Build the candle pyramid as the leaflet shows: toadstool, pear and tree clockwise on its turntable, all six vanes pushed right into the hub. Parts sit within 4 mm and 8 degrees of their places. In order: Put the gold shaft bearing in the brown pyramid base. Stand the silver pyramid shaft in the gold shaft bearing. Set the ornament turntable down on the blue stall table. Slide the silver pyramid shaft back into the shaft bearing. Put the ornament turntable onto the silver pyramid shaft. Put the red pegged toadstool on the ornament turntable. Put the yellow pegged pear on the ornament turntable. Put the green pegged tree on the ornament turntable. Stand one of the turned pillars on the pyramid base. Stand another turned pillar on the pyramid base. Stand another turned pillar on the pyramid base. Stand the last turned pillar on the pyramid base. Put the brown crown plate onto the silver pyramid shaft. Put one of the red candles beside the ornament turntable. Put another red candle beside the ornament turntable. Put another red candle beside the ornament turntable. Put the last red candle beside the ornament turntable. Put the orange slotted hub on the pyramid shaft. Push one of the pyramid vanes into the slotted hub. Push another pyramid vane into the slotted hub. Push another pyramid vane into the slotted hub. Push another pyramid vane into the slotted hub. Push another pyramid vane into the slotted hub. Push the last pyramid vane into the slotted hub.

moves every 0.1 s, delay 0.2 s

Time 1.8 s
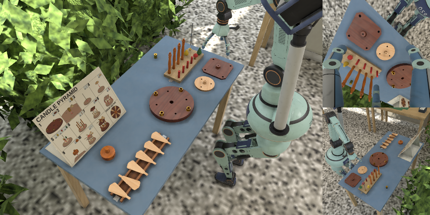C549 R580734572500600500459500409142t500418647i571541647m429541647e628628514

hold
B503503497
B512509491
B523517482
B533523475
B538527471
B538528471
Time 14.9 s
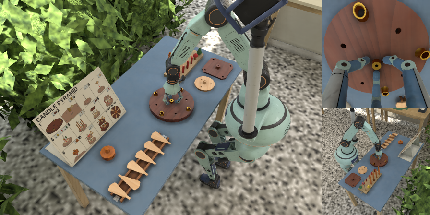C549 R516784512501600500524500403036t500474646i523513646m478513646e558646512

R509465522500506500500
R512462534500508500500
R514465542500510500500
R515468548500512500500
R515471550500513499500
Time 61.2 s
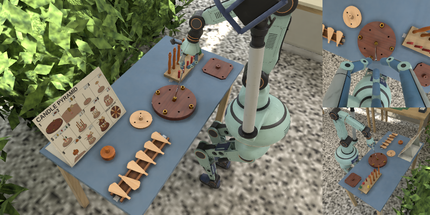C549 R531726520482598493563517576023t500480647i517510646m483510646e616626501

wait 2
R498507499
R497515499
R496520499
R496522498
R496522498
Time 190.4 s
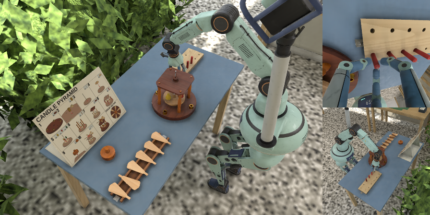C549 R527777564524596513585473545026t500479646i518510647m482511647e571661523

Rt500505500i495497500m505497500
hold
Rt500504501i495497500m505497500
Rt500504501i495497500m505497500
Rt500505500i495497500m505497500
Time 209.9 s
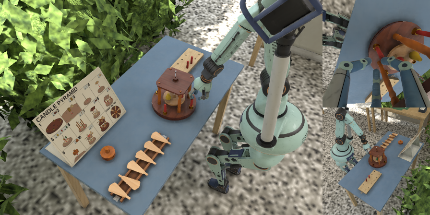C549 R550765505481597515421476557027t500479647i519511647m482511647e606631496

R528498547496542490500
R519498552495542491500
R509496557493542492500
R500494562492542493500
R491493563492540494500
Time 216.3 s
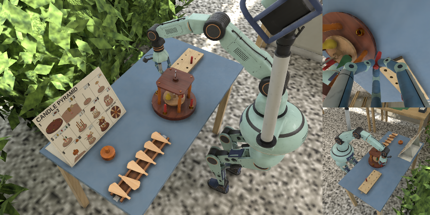C549 R502766547519597485516512598009t500488646i511506646m489506646e563671522

R492501471500493501500
R499503483500496500500
R501505493
R500505498499500500500
R500504500
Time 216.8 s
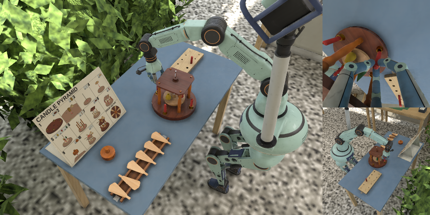C549 R496766528521597489499511599009t500488646i511506646m489506646e559670512

hold
hold
hold
Rm514490491
hold
hold
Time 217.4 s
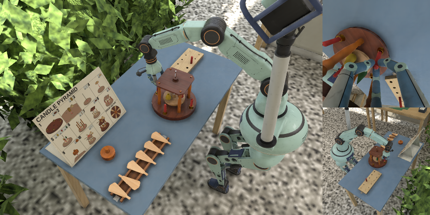C549 R496767528521597488499512599009t500488646i511506646m489506646e558671513

R500501500
R500503500
R500504500
R500505500501500501500
R500506500
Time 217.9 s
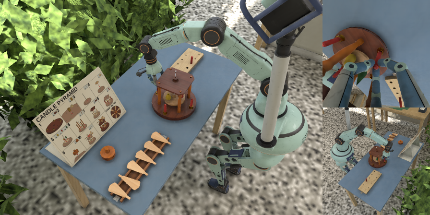C549 R496768528521597488499512599009t500488646i511506646m489506646e558671513

R500506500500500500500
R500507500
R500506500
R500504500
hold
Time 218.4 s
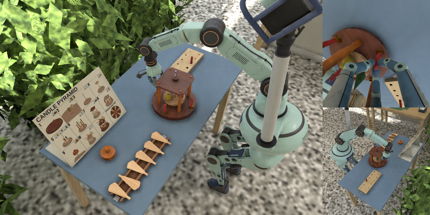C549 R496771528521597489499511599009t500488646i511506646m489506646e558672513

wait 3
Rt500506497i492495496m508495496
Rt500501500i499500500m501500500
Rt500498500i502501500m498501500
Rt500496500i503502500m496502500
Rt500493499i506504499m493504499
Rt500493500i506504500m494504500
Ri504503500
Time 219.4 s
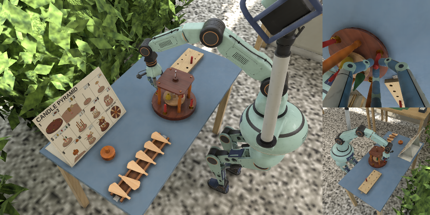C549 R496772528521597489499511599017t500483646i514508646m485508646e557672513

Rt500498501
hold
hold
R499490501
R500481506500501500500
R507481523500503500500
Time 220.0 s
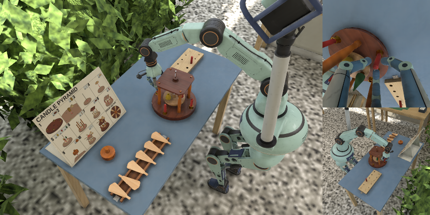C549 R495770528521597489499511599027t500478647i518511646m481511646e558672513

R515486540499505499500
R522492550499507498500
R527497554499509498500
R531499554499510499500
R533499554499511499500
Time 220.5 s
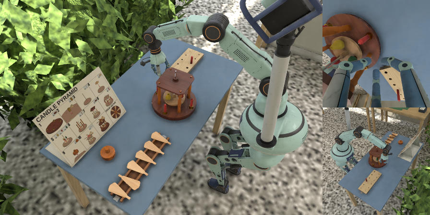C549 R502764546521597486508512599027t500478647i518511646m481511646e562670520

R536499552499512498500
R537500550499514498500
R538499549498516498500
R542498547498517498500
R544499544498519498500
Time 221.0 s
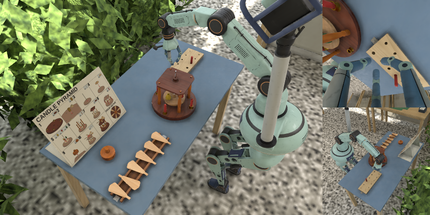C549 R522763578519596477535515592027t500478647i518511646m481511646e572673538

R546499540497522498500
R547502533496523498500
R543506524496522498500
R528512514497516499500
R512515506499508500500
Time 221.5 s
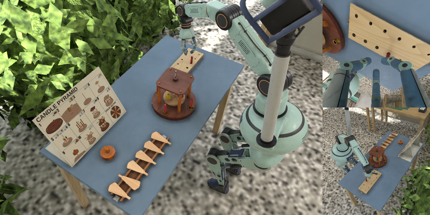C549 R546764598510593465569519570027t500478647i518511646m481511646e584675552

R503513502500503499500
R501508500
hold
hold
hold
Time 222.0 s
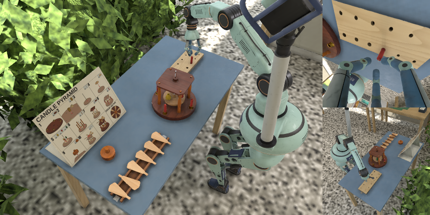C549 R549769599508593463574519564027t500478647i518511646m481511646e586678554

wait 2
R500506500
R500512500
R500514500
R500513500
R500510500500500501500
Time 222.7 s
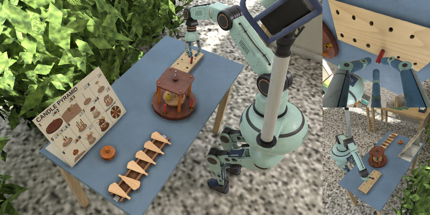C549 R549773599508593463574519564027t500478647i518511646m481511646e585679555

R500507500
R500504500
hold
hold
hold
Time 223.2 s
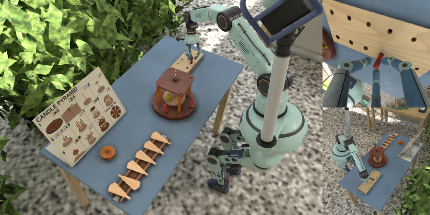C549 R549777599508593463574519564027t500478647i518511646m481511646e585681556

Rt500506500i496498500m504498500
hold
Rt500506500i496498500m504498500
Rt500506500i496498500m504498500
Rt500505500i496498500m504498500
Rt500506500i496497500m504498500
Rt500501500i500499500m502499500
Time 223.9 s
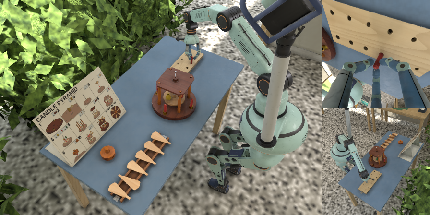C549 R549777599508593463574519564015t500487647i514508646m486508647e585681556

Rt500505497i494496497m506496497
Rt500510494i488493493m512493493
Rt500514492i483490489m516490489
R500496500i484491490
R500490500m515491491
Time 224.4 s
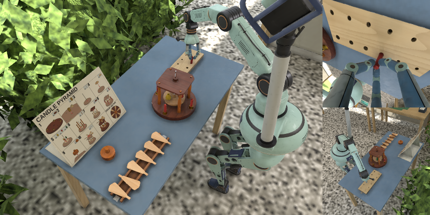C549 R549777599508593463574519564010t500489646i512507646m488507646e585681556

R500486500i485491491
R500485500t500512494
R500488500
hold
hold
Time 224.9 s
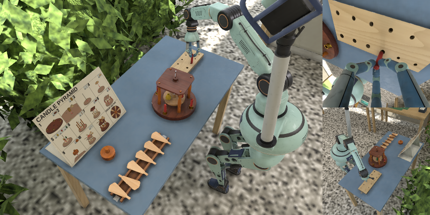C549 R549771599507593463574519564009t500490646i512507646m488507646e586678554

hold
hold
hold
R500495493501503500500
R499490484501507500500
R497489470501512500500
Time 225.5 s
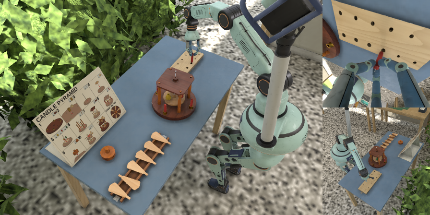C549 R549770599507593463574519564009t500490646i512507646m488507646e586676553

R494492458501516500500
R490493449502519500500
R486493446502519500500
R483493444502518500500
R481493445501516499500
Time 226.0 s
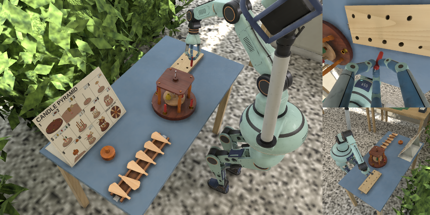C549 R546766578498594466589518542009t500490646i512507646m488507646e589657538

R479493445501515499500
R478494447501514500500
R480498454500511500500
R484503461500508500500
R489508475500505500500
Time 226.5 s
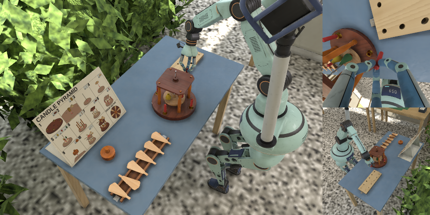C549 R536762549489595471598516515009t500490646i512507646m488507646e590645521

R495510487
R499509496
R500506499
R500503500500501500500
R500501500
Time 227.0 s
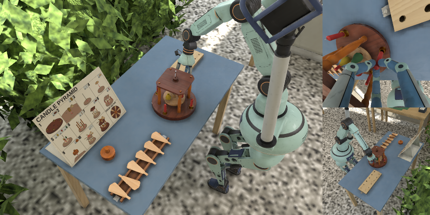C549 R532766539488595472598515509009t500490646i512507646m488507646e588645519

hold
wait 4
R500502500
R500504500
R500505500
R500505500
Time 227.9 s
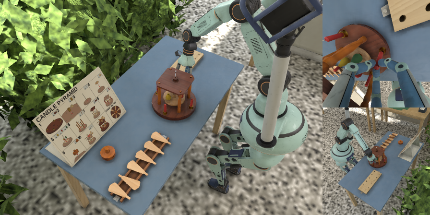C549 R532767539488595472598515508009t500490646i512507646m488507646e588645519

R501505500i484492491m515492491
R501506500
R500507500
R500506500
R500504500
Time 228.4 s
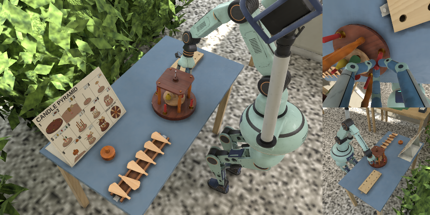C549 R532770539488595472598515508009t500490646i511508646m488507646e586647521

R500502500
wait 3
Rt500506497i492495496m508496496
Rt500499500i499500500m501500500
Rt500498500i502501500m498501500
Rt500496500i504502500m497502500
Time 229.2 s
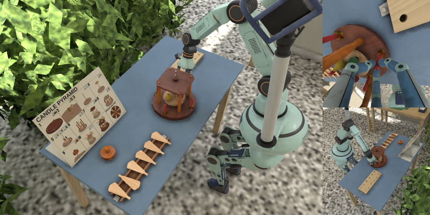C549 R532772539488595472598515508010t500490646i512508646m488507646e586647521

Rt500491500i507504500m493504500
Rt500491500i507504500m493504500
Ri503501500m497502500
Rt500498500
hold
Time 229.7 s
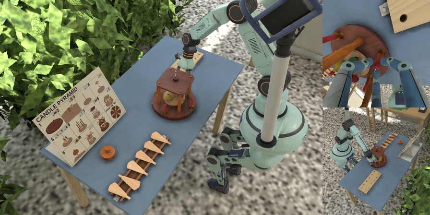C549 R532772539488595472598515508027t500480646i519512646m481511646e585648521

hold
R500491500
R501480501
R504468503
R507458504
R505449506
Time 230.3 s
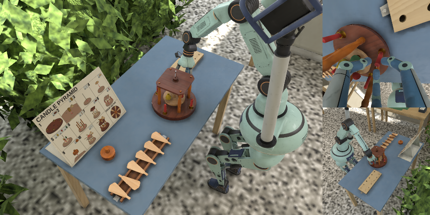C549 R532768539487595472598515508027t500479646i518511646m482511646e588645520

R500447507
R491447506
R480450501
R468464489
R459478477
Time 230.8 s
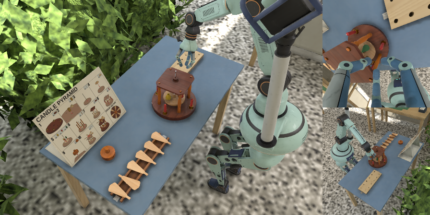C549 R532738543487595472598516508027t500479646i518511646m482511646e598637511

R457493466
R460502460
R464508456
R467510454
R470509456
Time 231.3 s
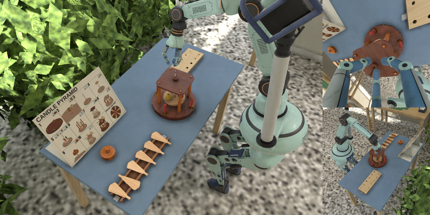C549 R511731526488595472599515509027t500479646i518511646m482511646e590639508

R475506461
R481501472
R487497482
R493497491
hold
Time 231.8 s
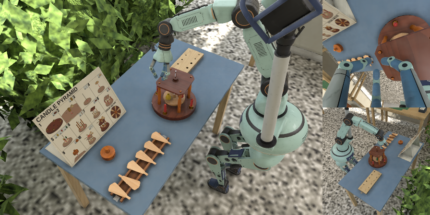C549 R498734506488595472599515509027t500479646i518511646m482511646e584642503

hold
hold
B500501500
B500505500
B500511500
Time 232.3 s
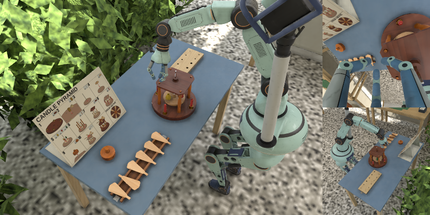C549 R497733504488595472598515509027t500479646i518511646m482511646e584642503

B500516500
B500521500
B500526499
B500530499
B500533500
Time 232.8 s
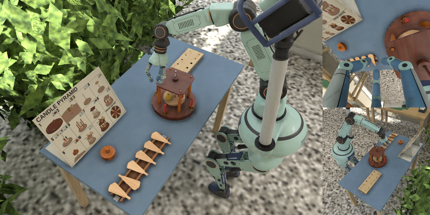C549 R493733498488595472598515508027t500479646i518511646m482511646e579642495

B500534500
B500536500
B500536499
B500535499
B500533500
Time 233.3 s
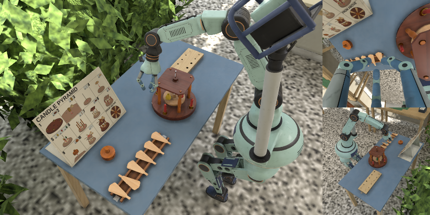C549 R484733484488595472598515508027t500479646i518511646m482511646e571642483

B500531500
B500528500
B500524499
B500520500
B500515500
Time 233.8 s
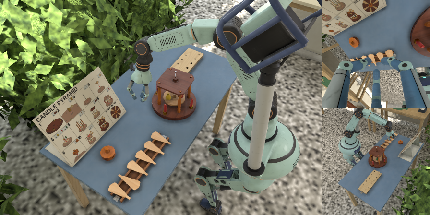C549 R474734468488595472599515508027t500479646i518511646m482511646e560642466

B500509500
B500504500
hold
hold
R495495495501497499500t500489500i510506500m490505500
